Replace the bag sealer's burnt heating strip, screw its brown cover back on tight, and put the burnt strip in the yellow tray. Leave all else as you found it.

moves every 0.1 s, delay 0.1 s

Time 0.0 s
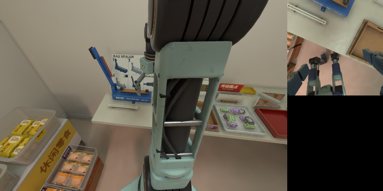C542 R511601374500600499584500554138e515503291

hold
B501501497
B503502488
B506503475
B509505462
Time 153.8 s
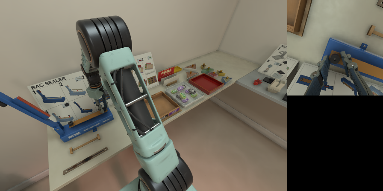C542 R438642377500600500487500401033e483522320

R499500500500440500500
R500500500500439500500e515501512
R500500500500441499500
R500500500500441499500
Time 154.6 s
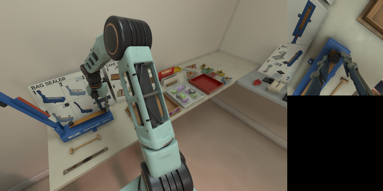C542 R438642377500600500600500498033e493523328

R500500500500440500500
R501501500500439499500
R500500501500440499500e515509514
R499500500500441500500
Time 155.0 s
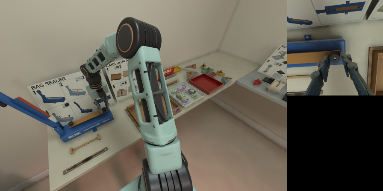C542 R438642377500600500554500584033e500527334

R500500500500440500500
R500501499500440499500
R500500500500441499500e514512513
R500500501500441500500
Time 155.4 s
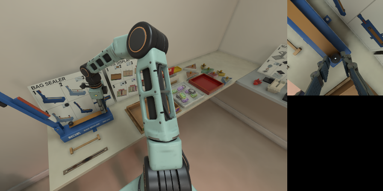C542 R437642376500600500478500598033e505530338

R500500500500439500500
R500500499500440500500
R500500500500441500500e513516513
R500501500500444500467
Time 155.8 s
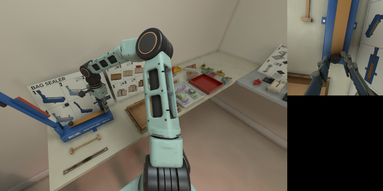C542 R438641376500600500406500535033e513537345

R500501500500465500500
hold
R500500500500498500500
hold
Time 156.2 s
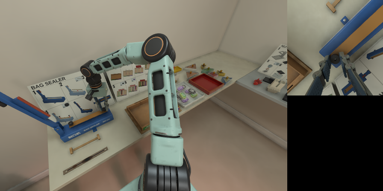C542 R438642377500600500400500493025e514540347

hold
R500500500500505500500
R500500500500525500500
R500500500500547500500e491489492
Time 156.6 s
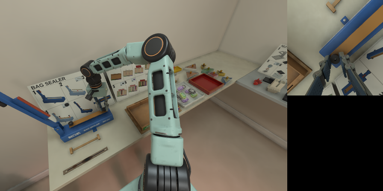C542 R437642376500600500400500495025e514539346

R500500500500558500500
R500500500500559500500
R501500500500560500500
R501500500500560500500e488488488
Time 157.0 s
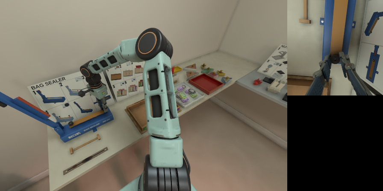C542 R437642377500600500434500575025e508532341

R501500500500559500500
R501500500500559500500
R501500499500559500500
R501500499500561500500
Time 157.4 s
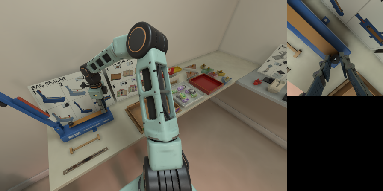C542 R437642377500600500506500600025e503529337

R501500499500560500500e488493489
R501500499499559500500
R501500499499560500500
R501500499500560500500
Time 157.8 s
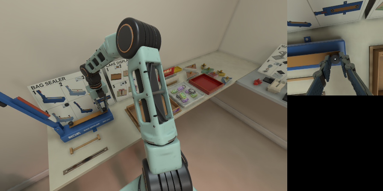C542 R437642377500600500582500558025e497525331

R501500499500559501500
R501500499500559501500
R501500498500560501500
R500500498500560500500e489497491
